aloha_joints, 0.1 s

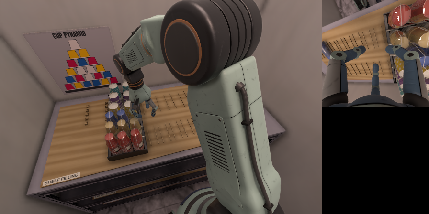R joints -11 23 99 -8 64 -18, 448 57 223, -16 -14 -98, 82 53 -21, 55, tips 0 -35 147, 31 18 146, -31 18 146. Torso joints 307. Base. Camera 40 177 737, 59 -28 -75, -43 -90 0
[-0.186, 0.403, 1.722, -0.138, 1.113, -0.315, 0.39, 0.000, -0.035, 0.147, 0.031, 0.018, 0.146, -0.031, 0.018, 0.146, 0.307, 0.000, 0.000, 0.000]

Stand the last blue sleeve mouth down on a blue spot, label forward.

[-0.039, 0.398, 1.732, -0.062, 1.099, -0.083, 0.39, 0.000, -0.035, 0.146, 0.031, 0.018, 0.147, -0.030, 0.018, 0.146, 0.307, 0.000, 0.000, 0.000]
